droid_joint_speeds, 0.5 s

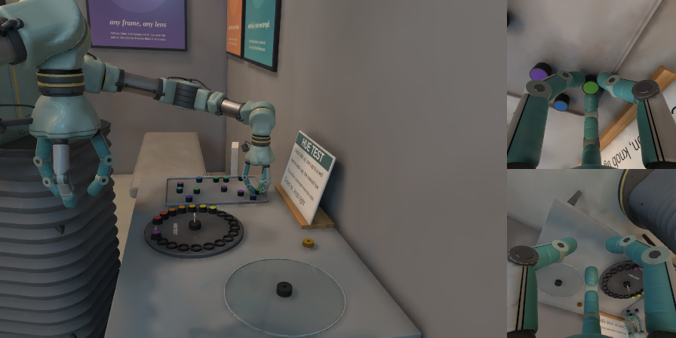R joints 96 67 -73 127 -125 135 85, 361 -321 254, 0 0 -100, -30 95 0, 39, tips 0 -28 147, 24 14 147, -24 14 147. L joints 73 36 -80 62 -133 101 64, 606 314 23, 0 0 -100, 35 94 0, 19, tips 0 17 147, 15 -9 147, -15 -9 147. Torso joints 257. Base. Camera 676 -838 491, -7 94 -33, 99 9 5

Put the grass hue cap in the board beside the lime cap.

[0.00, 0.00, 0.00, 0.00, 0.00, 0.00, 0.00, 0.72, 0.000, 0.000, 0.000, 0.000, 0.000, 0.000, 0.000, 0.000, 0.000, 0.05, 0.02, 0.06, 0.46, -0.14, 0.27, 0.45, 1.00, 0.000, -0.018, -0.009, -0.021, 0.013, -0.012, 0.021, 0.013, -0.014, 0.000, 0.000, 0.000, 0.000]
